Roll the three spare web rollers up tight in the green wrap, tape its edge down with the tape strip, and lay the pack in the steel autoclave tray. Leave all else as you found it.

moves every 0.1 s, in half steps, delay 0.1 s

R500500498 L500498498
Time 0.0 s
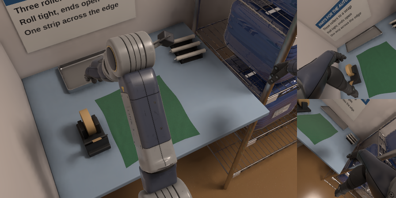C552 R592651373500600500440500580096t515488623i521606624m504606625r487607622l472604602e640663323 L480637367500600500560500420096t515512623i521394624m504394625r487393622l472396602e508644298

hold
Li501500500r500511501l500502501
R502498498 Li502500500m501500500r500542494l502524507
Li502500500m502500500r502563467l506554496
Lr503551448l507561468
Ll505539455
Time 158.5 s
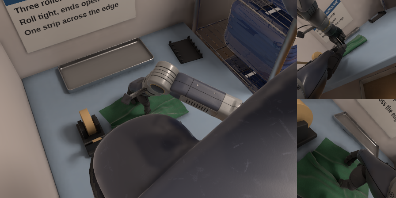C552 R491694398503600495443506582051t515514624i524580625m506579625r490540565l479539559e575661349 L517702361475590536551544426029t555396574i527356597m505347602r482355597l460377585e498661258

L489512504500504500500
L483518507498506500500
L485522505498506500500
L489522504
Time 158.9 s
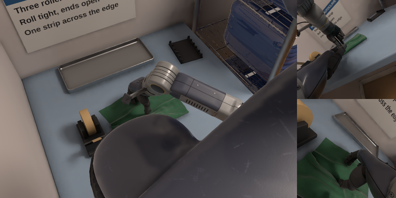C552 R491694398503600495443506582052t515514624i524580626m506580626r490540566l479539559e575661349 L514705362477590536549543424029t555396574i527356597m505347602r482355597l460377585e498660256

Ri500501499m500501500 L494520503
L498516502
R498498502 L497508505
R497496507 L495504507i500500499
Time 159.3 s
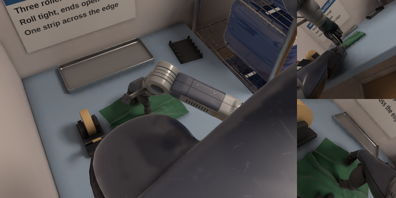C552 R491694398503600495443506582052t515514624i524581625m506580625r490540566l479539559e575661349 L513709363477590537548543424030t555396574i527356596m505346602r482354596l460377585e498660256

R495494509 L495502509500502500500r500501502
R496488511 L496502511i500501501
R498472513m500499500 L496500511
R500460514 L495500509i500502503m500502502
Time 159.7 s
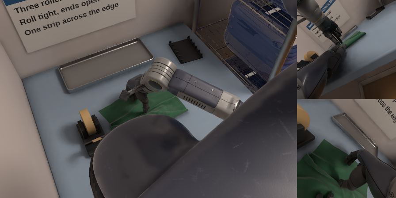C552 R490692400503600494443507582053t515514624i524581625m506581626r490540566l479539559e573661350 L511709366477590537547544424031t555396574i527355595m504346601r482354596l460377585e499660257

R503456516 L495500509r500502502
R513460518 L494502511
R533464525 L492502514i500502502r500500499
R550468532 L491502516i500501500m500503503
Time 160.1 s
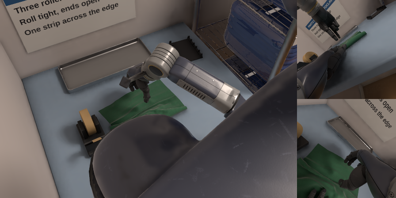C552 R492683404503600495443506582052t515513624i524581625m506580626r490540566l479539559e571659353 L510709368477590538547544424030t555396574i527357597m504345600r482355598l460377585e499661259

R559472537 L487502520i500500499m500503503
R563476534502498502500 L486502523m500503503
R566482531507498503500 L486502523i500499500r500501502
R572488528509496505500 L489496518i500499500
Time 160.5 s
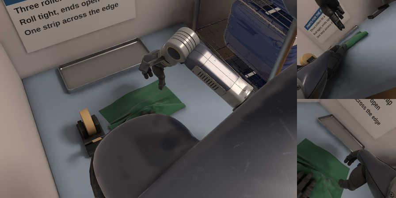C552 R505678412502600496442505581052t515513624i524581625m506580626r490540566l479539559e575660353 L507709373477590538547544424030t555396574i527356595m504346601r482355596l460377585e500662261

R573492526509496507500 L495480509i500501502m501502503
R573496524510496509500 L504470497m501502503
R573498524512496508500 L509474484m501500500
R562498518509496507500 L516484473m500499499
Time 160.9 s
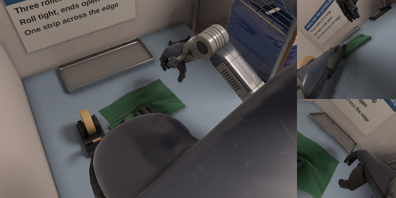C552 R520676419497600503440495580052t515513624i524581625m506580626r490540566l479539559e584664348 L506705374477590537547544423029t555396574i527356597m505348604r482355598l460377585e500662262

R532498509505498503500 L521490466
R509498503 L519496466
L509498482
hold
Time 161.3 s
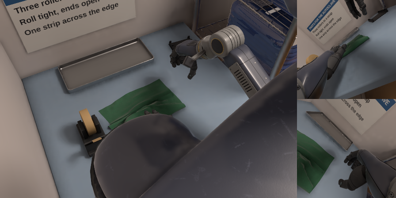C552 R527676421494600507439491578052t515513624i524581625m506580626r490540566l479539559e588665345 L510703368477590537547544423029t555396574i527356597m505347602r482355598l460377585e499661258

hold
R469506483495500497500t500507500i500493500m500493500 L511498484
R438510470493502493500t500512500i500488500m500488500 L523494470500498500500
R425510466490504491500t500512500i500488500m500487500 L525494465
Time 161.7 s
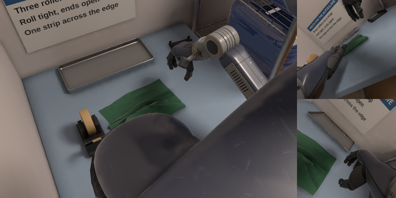C552 R522677419496600504439494579045t515517624i524577625m506577626r490540566l479539559e587665345 L512703365477590537547543423029t555396574i527356597m505347602r482355598l460377585e499660257

R425512466491504493500t500511500i500489500m500488500 L523494468
R430512469491502493500t500509500i500496500m500494500 L515496479
R438514472491502493500t500503500i500496500m500495500
R447516475493502495500i499500500m500499499
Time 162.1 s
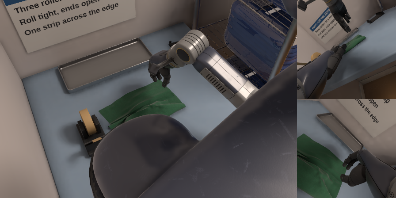C552 R506680412502600497441504580019t515530625i524565625m506564626r490540566l479539559e579662351 L516702360477590537548544424029t555396574i527356597m505347602r482355598l460377585e498659255

R454516479493502495500t500504499i500497500m500496499r500501499l500500499
R460518482493502497500t500502500i500497500m500499500r500501500l501500500
R463518484495502497500t500503499i500499500m500499500
R463518486495504497500t501506498i500497499m500498499r500500498l500500498
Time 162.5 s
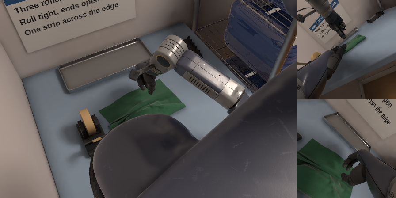C552 R496684407506599491442510581014t515532624i524562625m506561625r490541566l479539559e572659354 L515702360477590537548543424029t555396574i527356597m505347602r482355598l460377585e498659255

R463518486493502497500t500499500i500499500m500501500r500499500l500500501 L500498500502500502500
R465520486495502497500t500498501l500500501
R471518487495502497500r500500501 L502500498500500500500
R484518491
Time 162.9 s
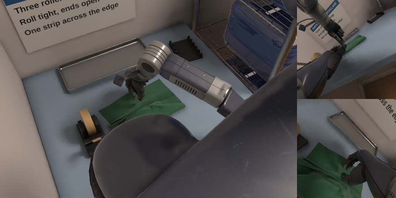C552 R488689404509599487444516582014t515532624i524561625m506561625r490540566l479539560e567656356 L515702360476590537548544424029t555396574i527356597m505347602r482355598l460377585e498659255

R495520497
R504522497
R504520497t500498500i500503500m500503500
R504512497502500502500
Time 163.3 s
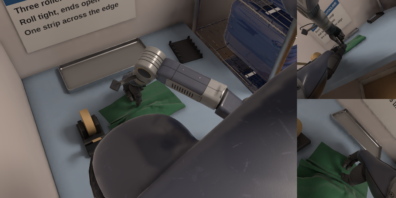C552 R487694403509599486445517582015t515532624i524562625m506562625r490540566l479539560e566656355 L515702360476590537548544424029t555396574i527356597m505347602r482355598l460377585e498659255

R505502495505500503500t500496500i500504500m500504500
R507500493507500505500t500496500i500506501m500504501
R507500491t500496500i500507501m500504500
R505500493505500503500t500496500i500508500m500505500
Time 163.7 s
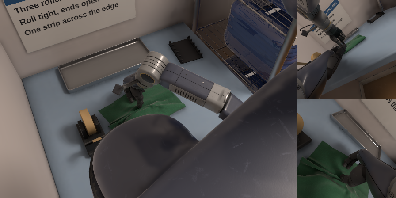C552 R487694402506599490444512582023t515528624i523565625m506566625r490540566l479539560e568658354 L515702360476590537548544424029t555396574i527356597m505347602r482355598l460377585e498659255

R505500493t500497500i501507500m500505500
R505500493502500502500t500496500i501508500m500504500
R505500493502500502500t500496500i500507500m500503500
R505500493502500502500t500495500i500508500m500504500
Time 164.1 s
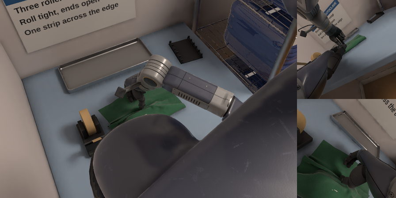C552 R488694401505600492444509582035t515523624i524574625m506572625r490540566l479539560e571659352 L515702360476590537548544424029t555396574i527356597m505347602r482355598l460377585e498659255

R505500493502500502500t500495500i500506500m500504500
R505500493502500502500t500494500i500506500m500504500
R505500493t500494500i500506500m500505500
R505500493502500500500t500492500i500506500m500505500
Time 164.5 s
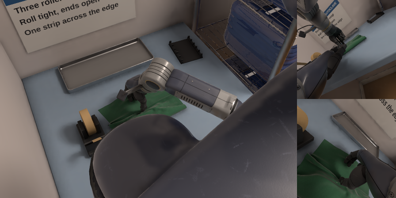C552 R489694400503600494444507583045t515519624i524581625m506576625r490540566l479539560e572660351 L515702360476590537548544424029t555396574i527356597m505347602r482355598l460377585e498659255

R505500493502500502500t500494500i500505500m500506500
R505500493t500495500i500505500m500506500
R505500493t500494500i500505500m500507500
R505500493502500500500i500502500m500507500
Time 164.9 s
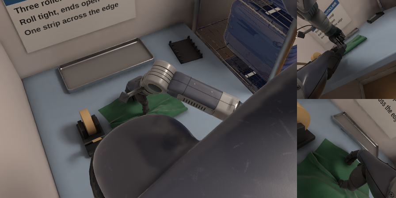C552 R490694399503600495444506583058t515512624i524587625m506583625r490540566l479539560e573661350 L515702360476590537548544424029t555396574i527356597m505347602r482355598l460377585e498659255

R505500493i500498500
hold
Ri500497500m500502501
Rt501500500m500501501
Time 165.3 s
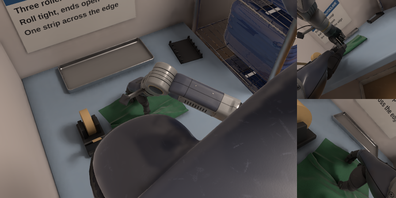C552 R490694398503600496444505583063t515508624i524586625m506588625r490540566l479539560e574661349 L515702360476590537548544424029t555396574i527356597m505347602r482355598l460377585e498659255

Rm500500501
hold
hold
Rm500499500 L490514510
L479528518
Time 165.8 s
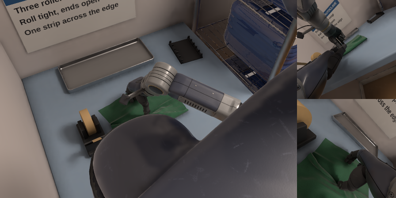C552 R490694398503600496444505583063t515508624i524585625m506587625r490540566l479539560e574661349 L515702360476590537548544424029t555396574i527356597m505347602r482355598l460377585e498659255

L484530513
R502498500m500499500 L495528505
R500484502 L500518502
R499468504500496502500m500499500
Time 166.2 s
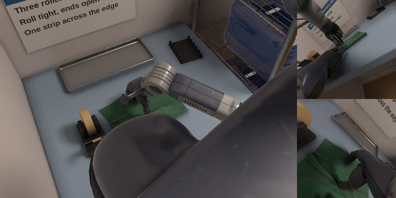C552 R490694398503600496444505583062t515508624i524585625m506586625r490540566l479539560e574661349 L512709363476590537548544424030t555396574i527356596m505346602r482355597l460377585e498660256

R498460502506474501500 L502502498r501500500
R502462498510452500500
R505474491511440502500
R506486487509438503500 Lr500501501
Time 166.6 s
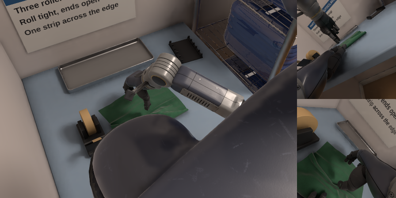C552 R490686399503600502425501566062t515508624i524585625m506585625r490540566l479539560e576661350 L512709363476589538548545424030t555396574i527356596m505346601r483354597l460377585e498660256

R506494487508436501500 Li500501501
R508500486508436501500
R508504485508436501500 Lr500501501
R508504485508436501500
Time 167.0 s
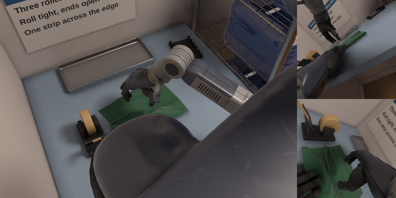C552 R491685396499600509403497524062t515508624i524585625m506585625r490540566l479539560e580662352 L512709363476589538548545424030t555396574i527356596m505346601r482355597l460377585e498660256

R508502485508436501500 Li500502501m499502502
R508502485508436499500
R508502486508436499500 Lr500502501
R506502489508440501500 Li501502502
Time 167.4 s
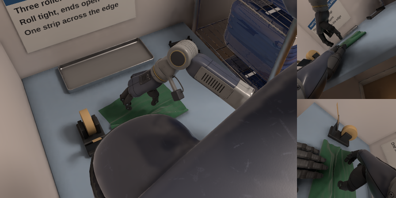C552 R492686393495599513402498481062t515508624i524585625m506585625r490540566l479539560e580661355 L512709363476589538548545424030t555396574i527356596m504346602r482355597l460377585e498660256

R505502491504464501500 Lr500501502
R503500495502488500500 Lr500499500
Lm500502502r500501501
R502498500500500500500 Li500502502r500502502
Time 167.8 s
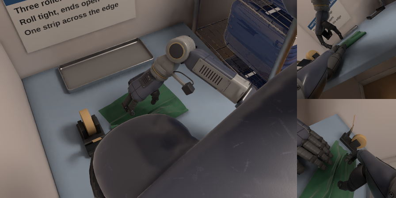C552 R493687392491598515412499453062t515508624i524585625m506585625r490540566l479539560e579660358 L512709363476589538548545424029t555396574i527357596m504347602r482355597l460377585e498660256

Lr500501501
hold
Li500502504m501501501
Rt499494500i500508499m500503499r500500502 Li500501502
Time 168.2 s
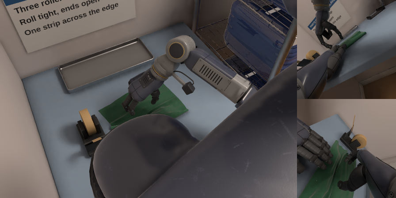C552 R493686392491598515412499453062t515508624i524585625m506585625r490540566l479539560e579660358 L512709363476589538548545424029t555396574i527357596m504347602r482355597l460377585e498660256

Rt499479498i499524494m500516497r499501514l500499507 Li500502503m501500501
Rt499466491i498532490m499528493r496527543l499508531 Li500501501m500500501
Rt500465485i497530487m498534488r494568544l494544544
Rt499476485i498523487m498529486r496585522l489580520
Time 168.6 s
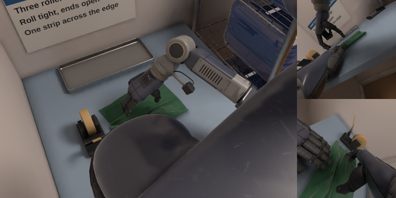C552 R493686392491598515412499453096t515489622i523607620m506601622r489542585l479538571e579660358 L512709363476589538548545424030t555396574i527356597m505346602r482355597l460377585e498660256

Rt500489490r500564496l492572496 Li500501502
Rt501495495m499508495r503529489l496541481 Lr500501502
Rm500503498r502509494l500514488
Rl500507493
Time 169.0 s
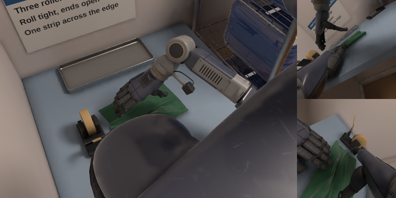C552 R493686392491598515412499453096t515465607i521629607m504629609r487627607l469619590e579660358 L512709363476589538548545424030t555396574i527356597m505346602r482355597l460377585e498660256

Rt500500499
hold
Li500501501r500501501
hold
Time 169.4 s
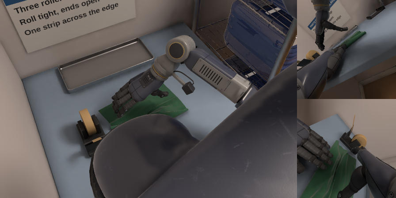C552 R493686392491598515412499453096t515464606i521630607m504631608r487630605l469624585e579660358 L512709363476589538548545424030t555396574i527356597m504347602r482355598l460377585e498660256

Lm500501500r500501500
Li500500499
Li500500499
Lr500501501
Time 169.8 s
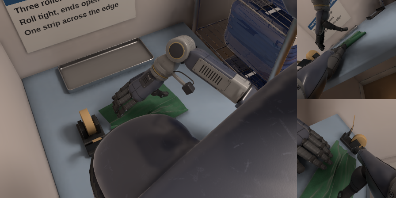C552 R493686392491598515411499453096t515464606i521630607m504631608r487630604l469624585e579660358 L512709363476589538548545424029t555396574i527357598m504347602r482355597l460377585e498660256

Li500500499m500499500r500502502
Li500500498
Li500500498r500502502
Li501500497r500501501
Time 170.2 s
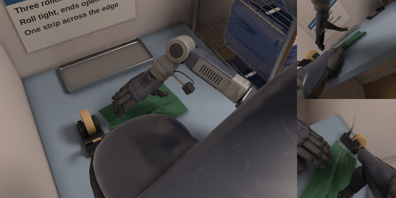C552 R493686392491598515411499453096t515464606i521630607m504631608r487630604l469624585e579660358 L512709363476589538548545424030t555396574i526357598m504346602r482356597l460377585e498660256

R501512496 Li501499496
R501530496 Li501498495
R501538496 Li500500499
R503536493 Li500500501r500501502
